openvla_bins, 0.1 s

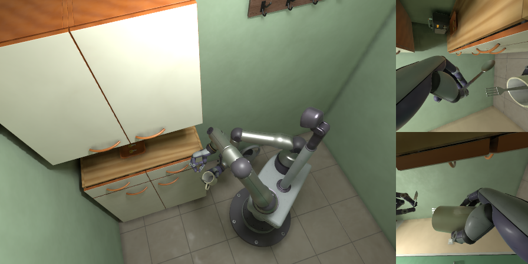R 84 308 1703, -6 29 -96, -93 34 16, 64, tips 17 13 137, 26 94 138, 5 94 138, -15 87 134. L 0 222 1524, -12 96 26, 96 18 -23, 6, tips 17 -41 137, 24 -64 137, 5 -62 138, -11 -27 71. Camera 2414, -4 -52 -85

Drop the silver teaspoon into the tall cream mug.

128 128 128 128 128 128 118 128 128 128 128 128 128 128 128 128 128 128 128 137 128 127 116 131 133 0 128 128 128 128 128 128 128 128 128 128 128 128
